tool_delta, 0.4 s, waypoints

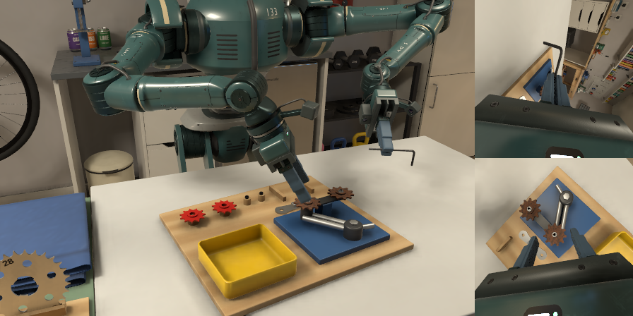R 118 371 698, 50 87 -5, -10 0 -99, 62. L 308 345 814, -8 49 -87, -4 -87 -49, 3. Base. Camera 1271, 0 41 91, 100 1 0

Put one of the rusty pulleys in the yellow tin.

R494500529 L500500500500500500497 B500500500
